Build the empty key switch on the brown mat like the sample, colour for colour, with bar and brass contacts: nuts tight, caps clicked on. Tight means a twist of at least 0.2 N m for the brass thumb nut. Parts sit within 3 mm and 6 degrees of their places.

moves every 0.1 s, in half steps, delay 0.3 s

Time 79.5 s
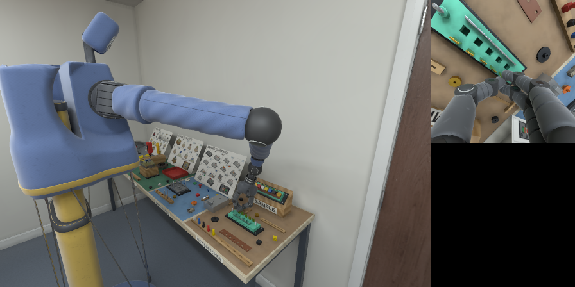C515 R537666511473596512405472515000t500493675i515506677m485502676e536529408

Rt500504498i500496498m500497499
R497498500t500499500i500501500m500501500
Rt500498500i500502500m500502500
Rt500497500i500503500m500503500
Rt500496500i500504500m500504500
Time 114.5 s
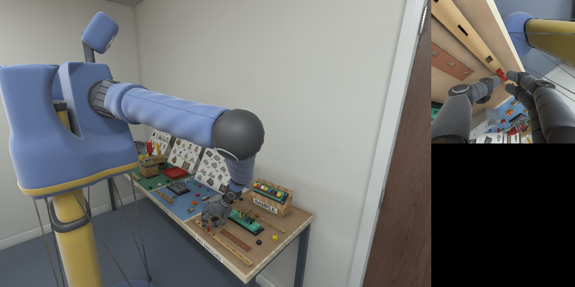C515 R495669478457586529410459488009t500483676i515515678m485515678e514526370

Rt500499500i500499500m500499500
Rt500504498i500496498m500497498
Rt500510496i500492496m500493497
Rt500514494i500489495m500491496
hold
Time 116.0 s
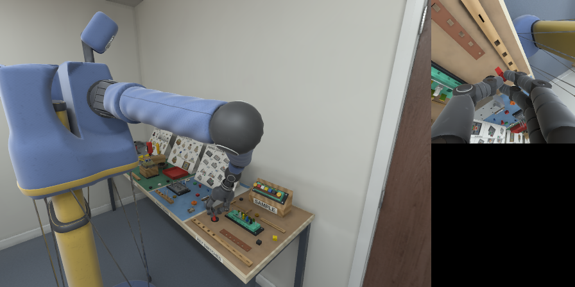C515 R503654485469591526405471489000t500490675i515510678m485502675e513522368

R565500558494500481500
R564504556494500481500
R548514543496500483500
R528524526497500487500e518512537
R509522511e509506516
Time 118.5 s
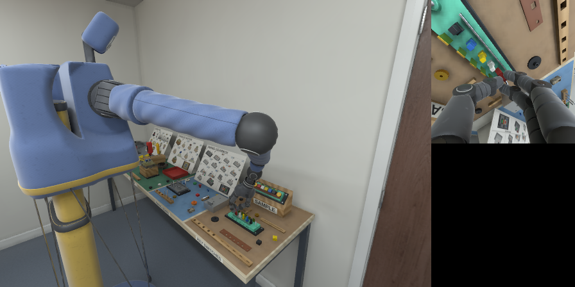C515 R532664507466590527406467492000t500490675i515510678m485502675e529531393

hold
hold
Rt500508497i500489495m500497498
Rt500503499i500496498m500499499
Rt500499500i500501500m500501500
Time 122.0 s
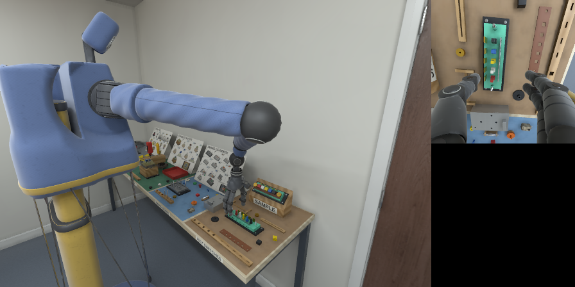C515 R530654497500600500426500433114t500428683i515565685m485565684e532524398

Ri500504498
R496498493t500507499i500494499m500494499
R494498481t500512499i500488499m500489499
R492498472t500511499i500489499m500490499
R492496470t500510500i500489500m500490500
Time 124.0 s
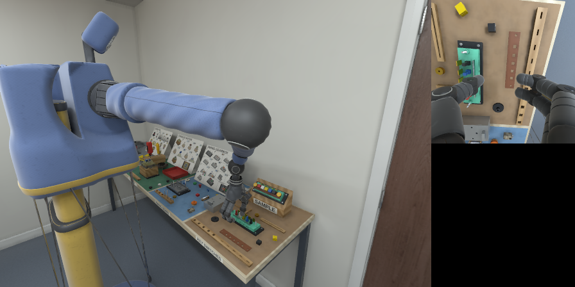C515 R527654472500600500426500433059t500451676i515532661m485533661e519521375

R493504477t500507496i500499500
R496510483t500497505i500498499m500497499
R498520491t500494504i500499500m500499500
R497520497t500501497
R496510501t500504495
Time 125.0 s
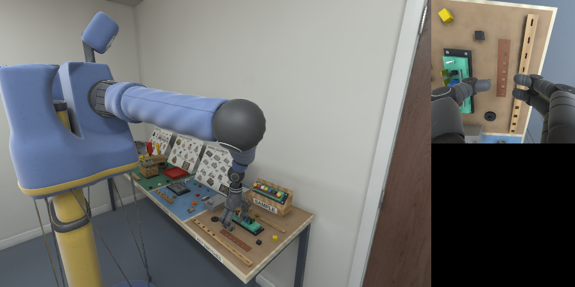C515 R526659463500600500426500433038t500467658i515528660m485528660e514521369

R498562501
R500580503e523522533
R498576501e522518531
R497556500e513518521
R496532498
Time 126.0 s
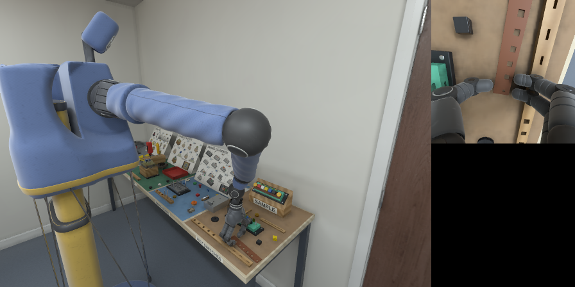C515 R526680464499600499426499433035t500470659i515528659m485528659e520527378

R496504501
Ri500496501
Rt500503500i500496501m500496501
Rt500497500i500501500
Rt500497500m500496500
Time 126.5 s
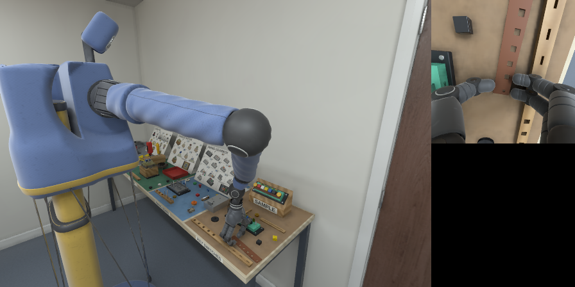C515 R526680464499600499426499433029t500474659i515526660m485525659e520527379

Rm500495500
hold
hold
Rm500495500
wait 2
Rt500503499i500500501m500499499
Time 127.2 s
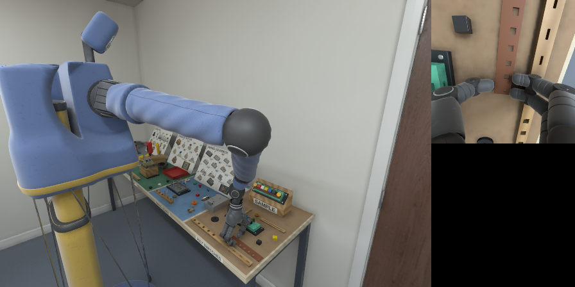C515 R526680464498600499426498432030t500472659i515525659m485523660e520527378

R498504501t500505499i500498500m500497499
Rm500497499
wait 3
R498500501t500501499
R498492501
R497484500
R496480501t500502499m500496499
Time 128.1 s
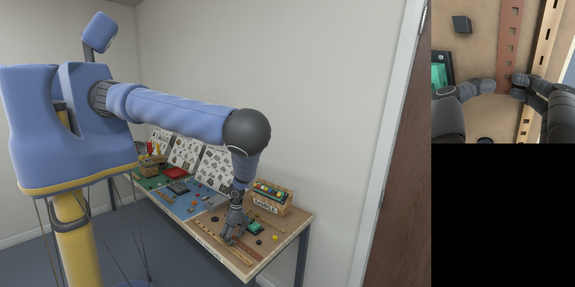C515 R526680464499600499426498433026t500476658i515525660m485524660e520527378

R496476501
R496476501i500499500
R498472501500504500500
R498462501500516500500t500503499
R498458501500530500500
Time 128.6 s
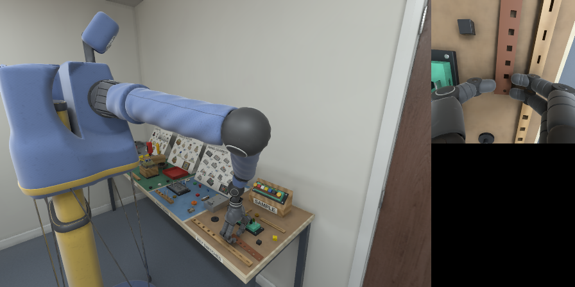C515 R526677464500600500426500433025t500475658i515524660m485523660e519526376

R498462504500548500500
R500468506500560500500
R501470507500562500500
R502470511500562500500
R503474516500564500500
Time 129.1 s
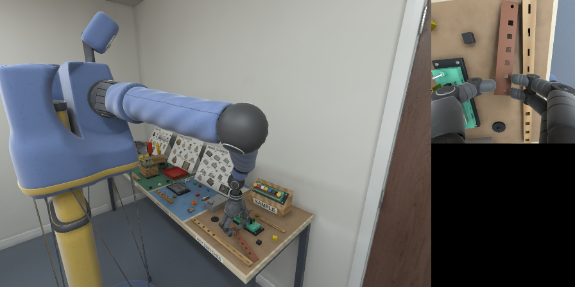C515 R526668464500600501412500452025t500475658i515523659m485523661e516523372

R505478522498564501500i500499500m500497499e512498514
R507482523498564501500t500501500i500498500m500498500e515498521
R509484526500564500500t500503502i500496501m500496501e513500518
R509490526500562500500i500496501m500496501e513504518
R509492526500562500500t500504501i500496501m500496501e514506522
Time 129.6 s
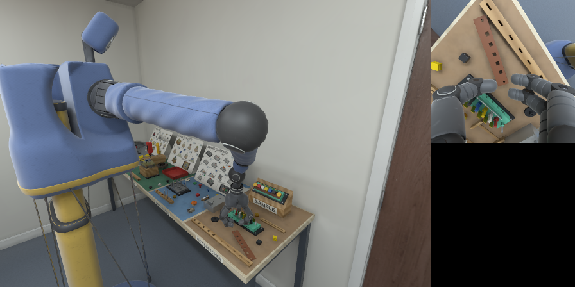C515 R528661468500600501400500510021t500478657i515523659m485520659e517522373

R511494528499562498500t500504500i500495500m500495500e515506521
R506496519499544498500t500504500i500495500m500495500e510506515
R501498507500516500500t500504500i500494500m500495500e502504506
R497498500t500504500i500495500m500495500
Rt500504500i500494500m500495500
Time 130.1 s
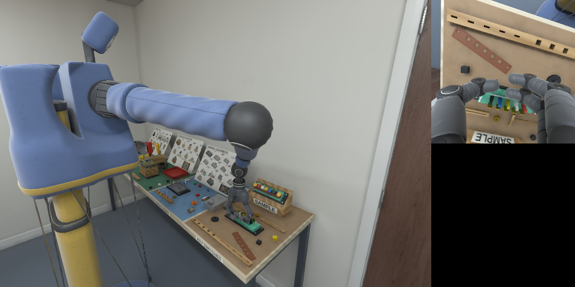C515 R531659475500600500424500565011t500482659i515517661m485515660e521523379

R497496497500496500500t500496500i500504500m500507500
R500496479500476500500t500486500i500514500m500516500
R502496459500452500500t500483500i500516499m500516499
R500496445500436500500t500488501i500513500m500514500
R499500440500430500500i500507500
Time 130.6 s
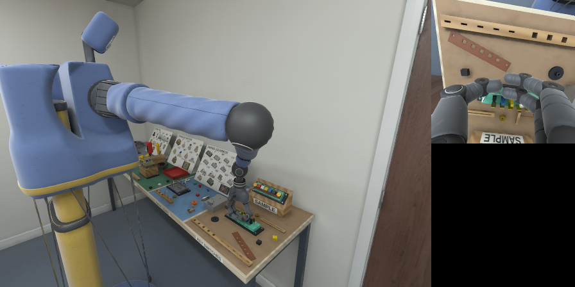C515 R532659475500600500428500569001t500487659i515511661m485509660e522523380

R500512450500428500500t500498500
R501526465500428500500
R500542482500428500500t500500499
R498554494500430500500
R496552498499452498500
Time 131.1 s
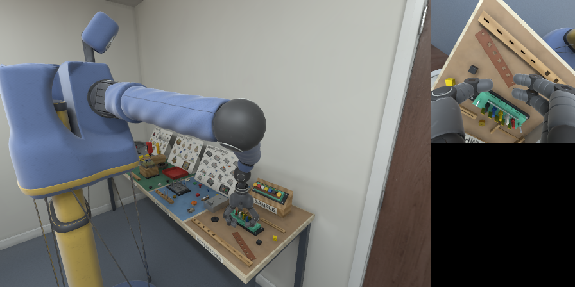C515 R532660462500600500402500518035t500470660i515528660m485528660e514521369

R497540500500474497500e512506514
R497520500
hold
hold
hold
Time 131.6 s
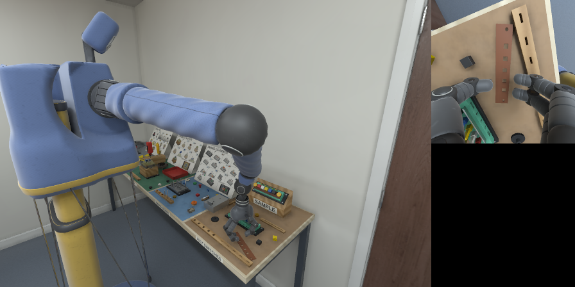C515 R533674459500600499406500467036t500470659i515528660m485529660e516524372

R498514501
R498528501
R498528501
R500520503
R498510501
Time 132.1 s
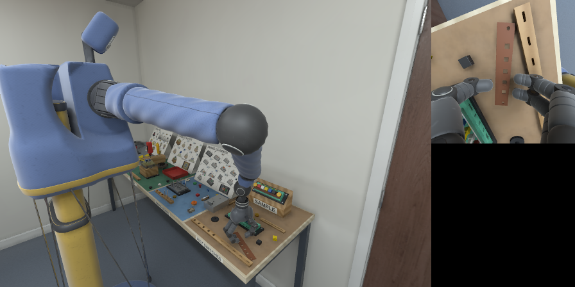C515 R533676459500600500406500466036t500470659i515528660m485529660e517524373

hold
R497502500502500499500
hold
Rt500505500i500496501m500496500
Ri500496500m500495500
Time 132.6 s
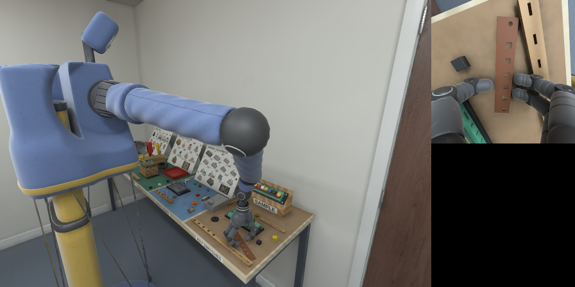C515 R533680460500600499406499466036t500470659i515528660m485529660e519526376

Ri500495500m500495500
Rt500503500i500495500m500495500
Ri500495500m500495500
Rt500499500i500499500m500495500
Rm500499500
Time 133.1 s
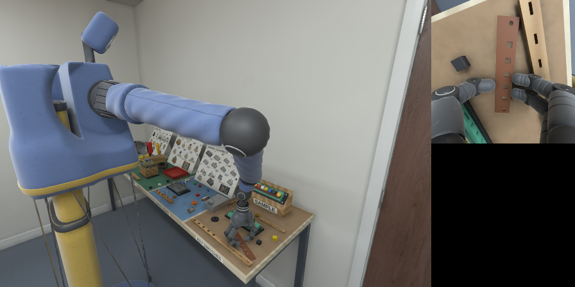C515 R533681460500600500406500466028t500474658i515525660m485525660e519526376

Rt500501498i500499499m500499499
R499500498t500502499
R499492498t500504499i500498500m500498500
R497484500
R497478500
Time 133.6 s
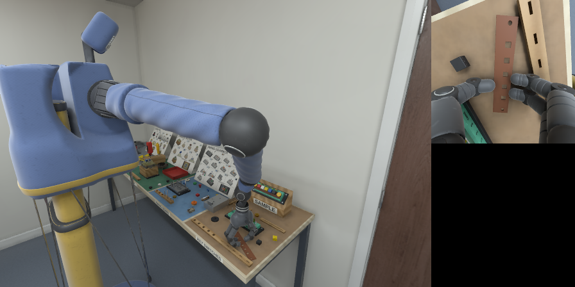C515 R533681460500600500406500466026t500474658i515522659m485522659e518526375

R497476500i500497499m500497499
R496478501
R497480503
R498486501
hold
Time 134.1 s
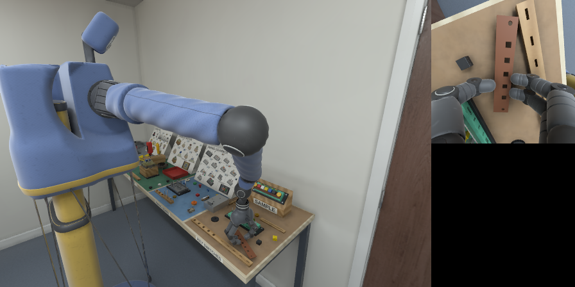C515 R533677459500600500406500466025t500475658i515523660m485522660e517525374

hold
R497480500500508500500
R497462500500518500500
R498460501500532500500
R498468504500544500500
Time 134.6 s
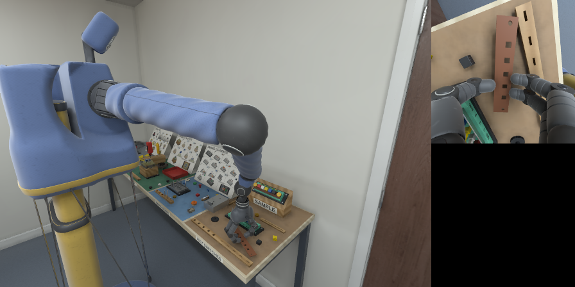C515 R533674459500600500406500467025t500475658i515523660m485522660e517524373

R500472506498550501500
R499472508498552501500
R502472514500552500500
R503474516500550500500
R502478517500552500500
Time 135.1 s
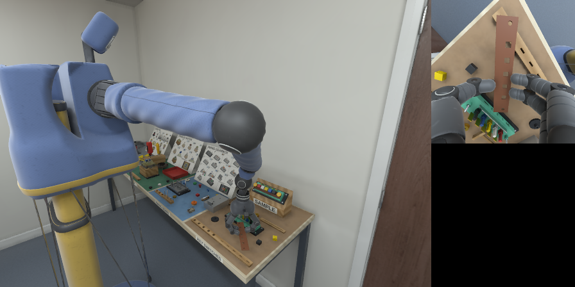C515 R533666460500600500400500504025t500475658i515523660m485522660e515522370

R504480520499550498500
R504484523499550498500e515498521
R506488526500552500500
R508492528500552500500
R505496525500550500500
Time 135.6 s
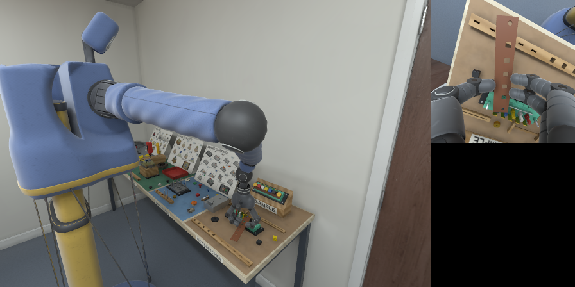C515 R535660465500600500414500551025t500475658i515523660m485522660e516522371

R504496526500550500500
R505496527500550500500
R506496526500550500500
R508496528500552500500
R506496529500552500500
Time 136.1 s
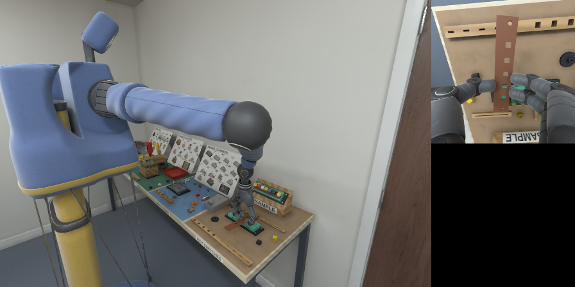C515 R537659472500600500449500586025t500475658i515523660m485522660e520523377

R504498526499550498500e516502525
R504498526499550498500
R506496526500552500500
R505498525500552500500
R505498527502550499500
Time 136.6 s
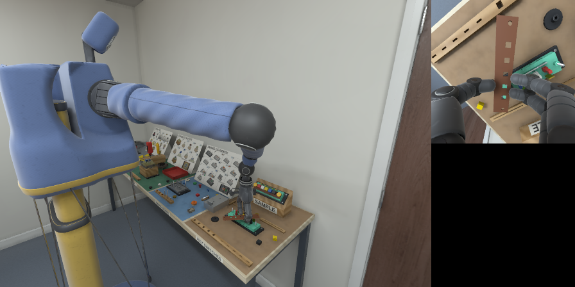C515 R540659480500600500495500600025t500475658i515522660m485522660e524524384

R505500527502550499500
R506502526500552500500
R506506526500552500500
R505512522500548500500e511508522
R502516514500540500500
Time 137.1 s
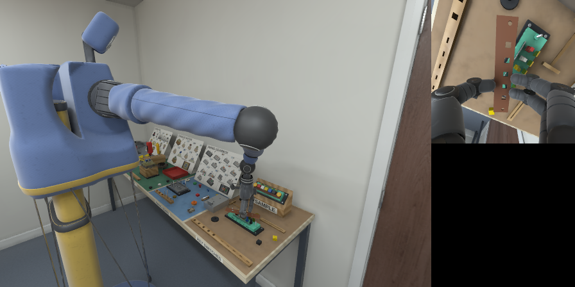C515 R542660487500600500544500590025t500475658i515522660m485522660e527526389

R499520508502532499500
R497512503502518499500
hold
R497496500
hold
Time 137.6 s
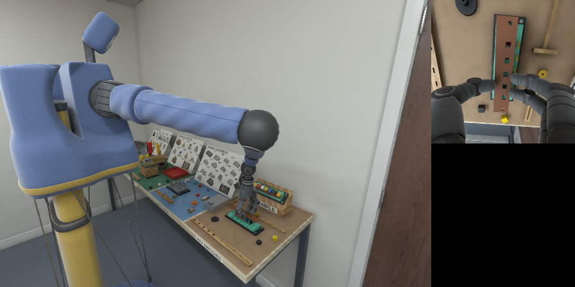C515 R544665491500600500574500567025t500475658i515522660m485522660e530529395

R497498500
R494502502497500503500t500502500m500496498
R493504504495500504500
R494504505
R497506503t500504499i500497499
R497506500499500498500
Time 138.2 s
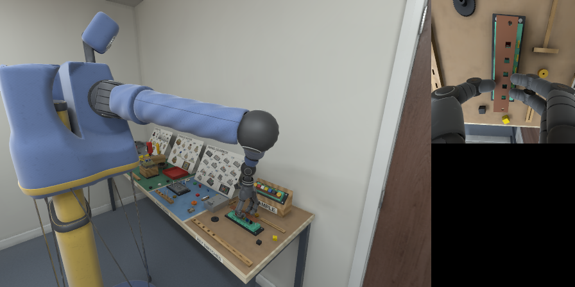C515 R543665491499600500575501566025t500474659i515522660m485522660e530530396

R497504500
R497504500
R497504500
R497502500
hold
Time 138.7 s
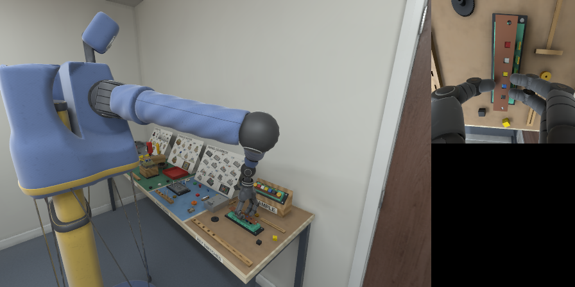C515 R543667492498600498575503566025t500474660i515522660m485521660e531531398

hold
hold
Rt500502499i500499500m500498500
Rt500499500i500499500m500499500
Rt500498500i500502500m500502500
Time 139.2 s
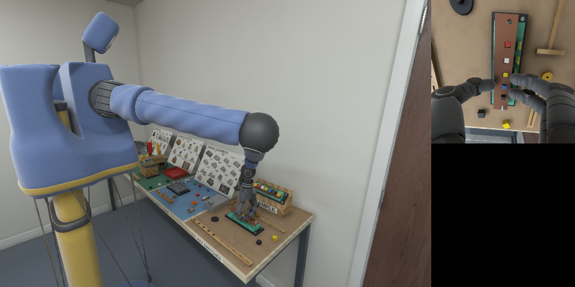C515 R543668492498600498575503566025t500474660i515522660m485521660e531532398

Rt500497500i500503500m500503500
Rt500496500i500505500m500505500
Rt500496499i500506500m500507500
Ri500505500
Rt500499499
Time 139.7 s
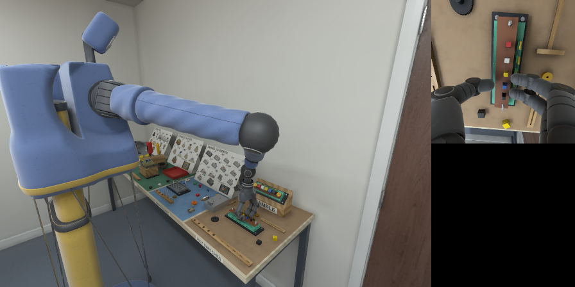C515 R543668492498600498575503566029t500472660i515524660m485523660e531532398

hold
hold
R497484500
R498462501
R506444510502500499500
R521436524502500499500
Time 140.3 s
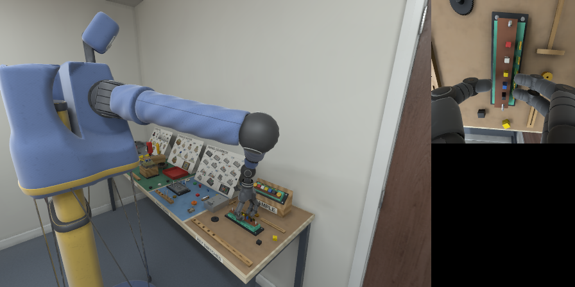C515 R543668492498600498575503566038t500469659i515529660m485530660e531532399

R531446534502500499500e511482519
R534470534502500499500
R525490526
R510496512
hold
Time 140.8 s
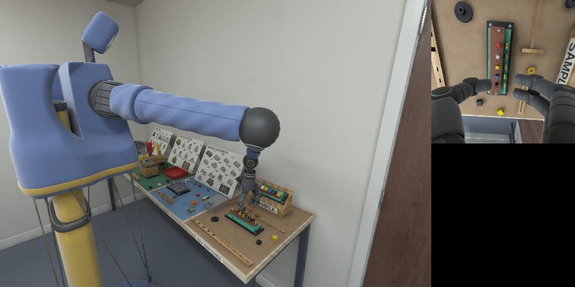C515 R548655496499600499575501566038t500469659i515529660m485530660e532527399

hold
R496496498
hold
Rt500498503i500503503m500502503
Rt500488511i500516512m500515512
